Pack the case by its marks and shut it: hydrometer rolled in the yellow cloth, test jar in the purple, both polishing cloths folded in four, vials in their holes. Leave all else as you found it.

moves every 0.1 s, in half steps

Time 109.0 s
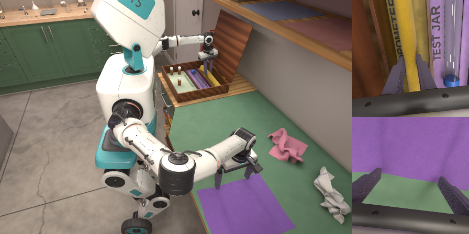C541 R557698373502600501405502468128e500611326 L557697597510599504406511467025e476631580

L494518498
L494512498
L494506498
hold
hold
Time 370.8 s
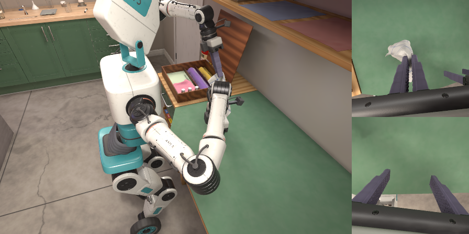C541 R537668400500600500515500401090e516619330 L549626466532593481523473407007e477571534

L489558533508498510500
L488562537508498510500e503512514
L486558537504498508500e499510520
L484556539504500508500e499514526
L484560543504500510500e501516526
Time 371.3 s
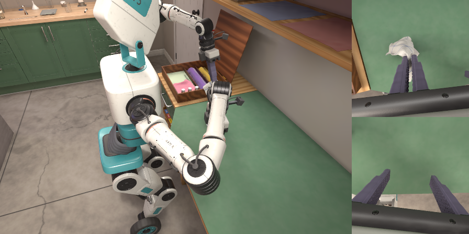C541 R537668400500600500515500401090e516619330 L545642476524596487527480406007e477574539

L484562543504498508500
L484562543504498508500
L484560543504498508500
L484560543504500508500
L482562543502500510500
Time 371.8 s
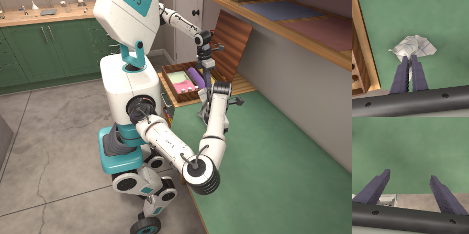C541 R537668400500600500515500401090e516619330 L541659488517598491529486405007e478580547

L484562543502500510500e501520522
L484560543502500510500
L484560541502498508500
L484562541502498508500
L484560541502500508500
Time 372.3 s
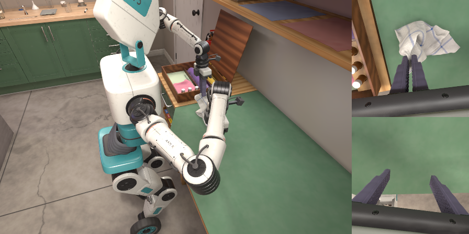C541 R537668400500600500515500401090e516619330 L536676499508599492531490405007e478587553

L486552537502500508500
L487544531502500508500e502516510
L491534522
L495524516500500504500
L496512508500500502500
